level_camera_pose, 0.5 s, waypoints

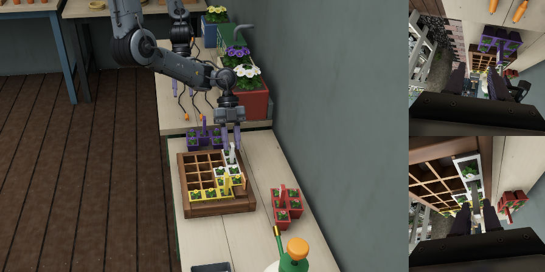R 84 756 941, 8 80 -59, 99 0 14, 26. L -75 691 1155, 5 74 -67, 100 0 7, 44. Camera 1669, 0 61 80, 100 0 0
R521689485508580441599500514026 L481673539505574433600500507044

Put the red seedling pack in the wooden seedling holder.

R522679485508580441599500514026
